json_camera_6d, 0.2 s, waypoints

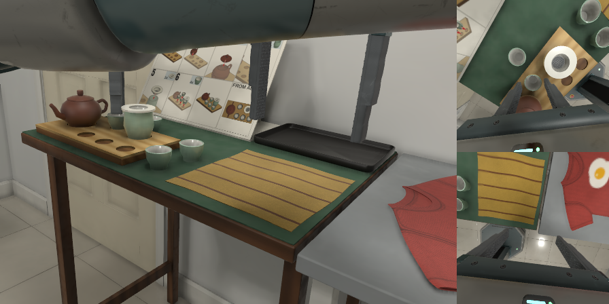R 96 -41 478, -6 94 32, 81 24 -54, 128. L -256 -108 878, -6 94 32, 18 33 -93, 60. Base. Camera 271, 6 -94 -32
{"right": {"position": [0.096, -0.041, 0.478], "rotation": [0.590, -0.227, 0.775, 0.805, 0.238, -0.543], "gripper": 0.128}, "left": {"position": [-0.256, -0.108, 0.878], "rotation": [0.983, -0.003, 0.185, 0.176, 0.330, -0.928], "gripper": 0.060}, "base": [0.000, 0.000, 0.000]}

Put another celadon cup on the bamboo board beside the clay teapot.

{"right": {"position": [0.096, -0.040, 0.478], "rotation": [0.590, -0.228, 0.775, 0.805, 0.238, -0.543], "gripper": 0.128}, "left": {"position": [-0.241, -0.154, 0.870], "rotation": [0.983, -0.001, 0.182, 0.173, 0.325, -0.930], "gripper": 0.066}, "base": [0.000, 0.001, 0.000]}
